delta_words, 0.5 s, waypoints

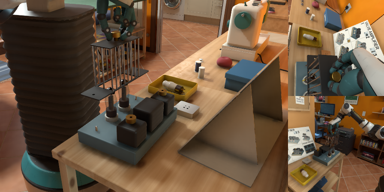R -68 180 672, 0 100 1, 90 0 43, 15, tips 15 31 124, 24 60 126, 6 62 125, -10 43 56, -22 42 51. Base. Camera 1239, 1 47 88, 100 -2 0

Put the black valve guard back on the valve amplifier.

R down 71 tipaway 0 close 15t503519494i498488496m500491496r500499500l500500500 B500500500
